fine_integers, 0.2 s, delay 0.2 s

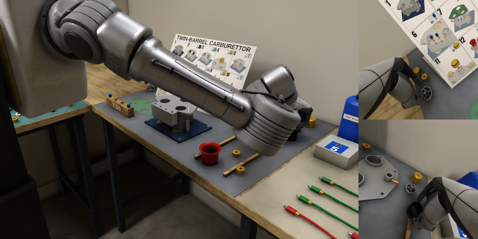R 658 -471 32, 0 0 -100, 91 -42 0, 31, tips 13 18 134, 17 83 135, 7 47 80, -11 44 71. L 692 239 56, 0 0 -100, -99 17 0, 13, tips 15 -29 134, 17 -70 135, 7 -47 80, -11 -43 71. Base. Camera -285 -764 537, 68 58 -45, 64 -77 -2
65769,-47089,3236,-26419,-16967,-33,3072,1323,1805,13417,1653,8308,13508,651,4686,7989,-1097,4351,7127,69178,23925,5608,-20239,24014,-17,1339,1504,-2886,13358,1674,-6979,13520,667,-4709,7960,-1109,-4345,7094,0,0,0

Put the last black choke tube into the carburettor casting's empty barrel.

65762,-47111,3241,-26422,-16964,-33,2076,1484,2580,13417,1659,7693,13509,697,4687,8005,-1098,4385,7128,69176,23924,5610,-20238,24012,-11,1361,1508,-2920,13476,1643,-7137,13547,658,-4726,7996,-1110,-4344,7053,0,0,0
